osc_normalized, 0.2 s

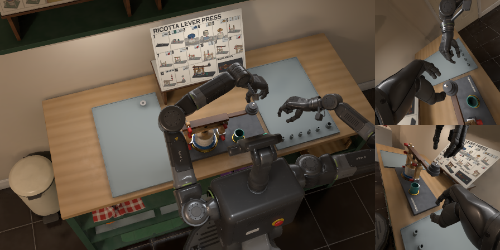R 352 -327 152, 1 37 -93, 76 60 25, 15, tips 15 26 124, 15 69 125, 7 43 74, -10 41 66, -22 39 60. L 416 -195 280, 1 3 -100, -12 99 2, 45, tips 15 -17 124, 24 -77 126, 6 -76 126, -10 -41 66, -22 -39 59. Base. Camera -410 425 1708, 48 -19 -86, -35 -94 1

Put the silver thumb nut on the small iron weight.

[0.000, 0.000, 0.000, 0.000, 0.000, 0.000, 0.68, 0.000, 0.000, 0.000, 0.000, 0.000, 0.000, 0.000, 0.000, 0.000, 0.000, 0.000, 0.000, 0.000, 0.000, 0.000, 0.005, 0.001, 0.026, 0.000, 0.000, 0.000, 0.07, 0.000, 0.000, 0.000, 0.000, 0.000, 0.000, 0.000, 0.000, 0.000, 0.000, 0.000, 0.000, 0.000, 0.000, 0.000, 0.000, 0.000, 0.000]
